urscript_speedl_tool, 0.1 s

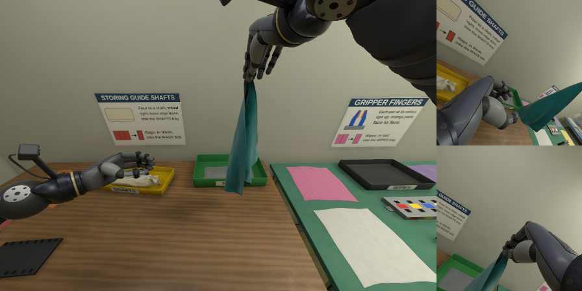R 71 27 371, -11 81 57, -4 -58 82, 0, tips 14 40 126, 20 49 125, 4 50 126, -12 47 122, -28 49 109. L -201 255 324, 98 17 13, 13 0 -99, 35, tips 15 -22 124, 21 -72 125, 4 -72 125, -13 -72 122, -28 -74 109. Base. Head 0 30. Camera 1389, 0 50 86, 100 0 0

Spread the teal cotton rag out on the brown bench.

speedl(in_tool([-0.072, 0.034, 0.015, -0.01, -0.09, 0.13]), a=5) # right
rq_move(255) # right
set_thumb([0.000, 0.000, 0.000]) # right
set_index([0.000, 0.000, 0.000]) # right
set_middle([0.000, 0.000, 0.000]) # right
set_ring([0.000, 0.000, 0.000]) # right
set_little([0.000, 0.000, 0.000]) # right
speedl(in_tool([-0.004, 0.004, -0.010, 0.00, 0.00, 0.00]), a=5) # left
rq_move(161) # left
set_thumb([0.000, 0.000, 0.000]) # left
set_index([0.000, 0.000, 0.000]) # left
set_middle([0.000, 0.000, 0.000]) # left
set_ring([0.000, 0.000, 0.000]) # left
set_little([0.000, 0.000, 0.000]) # left
set_base([-0.055, 0.000, 0.15])
set_head([0.00, 0.00])
